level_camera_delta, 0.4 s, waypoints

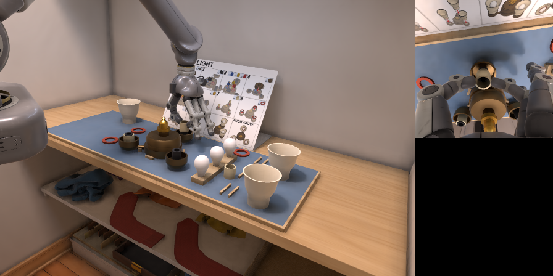R -57 363 1003, 1 100 -1, 74 -1 -68, 28, tips 0 -28 157, 30 98 176, 0 23 160, -30 94 176. Base. Camera 440, 2 38 93, 100 -6 0

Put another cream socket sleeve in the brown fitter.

R500509500500500500485t500504498i500500500m500493497r500500500 B500500500
